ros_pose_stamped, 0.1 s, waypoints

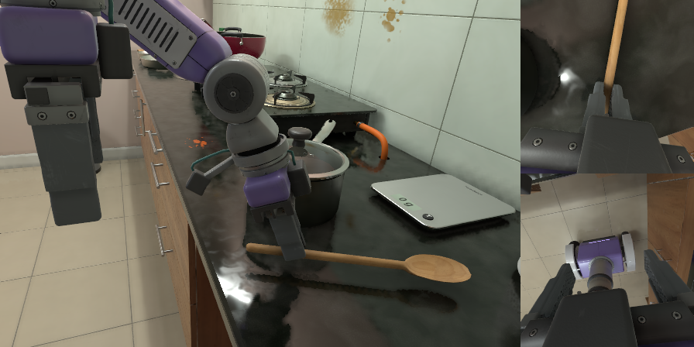R 413 -118 197, 0 0 -100, 0 -100 0, 94. L 649 -64 38, 33 -18 -93, -46 -89 0, 11. Camera 447 -410 328, 35 84 -42, 93 -36 6
right_pose: {position: {x: 0.4130, y: -0.1183, z: 0.1966}, orientation: {x: -1.000, y: 0.000, z: 0.000, w: 0.000}}
right_gripper: {position: 0.0940}
left_pose: {position: {x: 0.6489, y: -0.0644, z: 0.0376}, orientation: {x: 0.954, y: -0.233, z: 0.185, w: 0.047}}
left_gripper: {position: 0.0111}

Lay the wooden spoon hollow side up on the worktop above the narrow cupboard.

right_pose: {position: {x: 0.4130, y: -0.1181, z: 0.1966}, orientation: {x: -1.000, y: 0.000, z: 0.000, w: 0.000}}
left_pose: {position: {x: 0.6523, y: -0.0655, z: 0.0224}, orientation: {x: 0.958, y: -0.216, z: 0.186, w: 0.044}}
left_gripper: {position: 0.0002}
